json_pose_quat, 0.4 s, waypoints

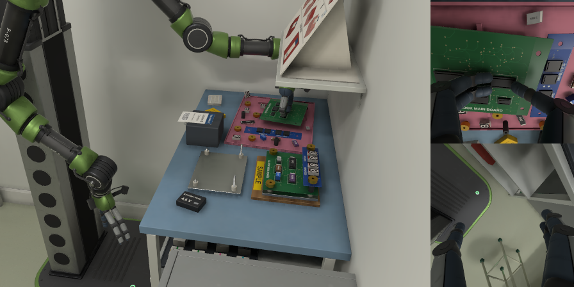R 146 -204 603, 26 -13 -96, 70 -65 28, 126, tips 0 -75 146, 12 74 147, -12 74 147. L 652 251 834, 0 0 -100, -17 -98 0, 28, tips 0 22 129, 12 -23 131, -12 -23 131. Base. Camera 599 -1119 1503, -12 85 -51, 99 15 2
{"right": {"position": [0.146, -0.204, 0.603], "rotation": [0.114, 0.904, 0.401, 0.091], "gripper": 0.126, "thumb": [0.000, -0.075, 0.146], "index": [0.012, 0.074, 0.147], "middle": [-0.012, 0.074, 0.147]}, "left": {"position": [0.652, 0.251, 0.834], "rotation": [0.001, 0.996, -0.087, -0.001], "gripper": 0.028, "thumb": [0.000, 0.022, 0.129], "index": [0.012, -0.023, 0.131], "middle": [-0.012, -0.023, 0.131]}, "base": [0.000, 0.000, 0.000]}

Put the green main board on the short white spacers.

{"right": {"position": [0.146, -0.205, 0.602], "rotation": [0.114, 0.904, 0.401, 0.092]}, "left": {"position": [0.642, 0.194, 0.835], "rotation": [-0.001, 0.992, -0.127, -0.005], "gripper": 0.013, "thumb": [0.000, 0.006, 0.119], "index": [0.012, -0.009, 0.124], "middle": [-0.012, -0.009, 0.124]}}
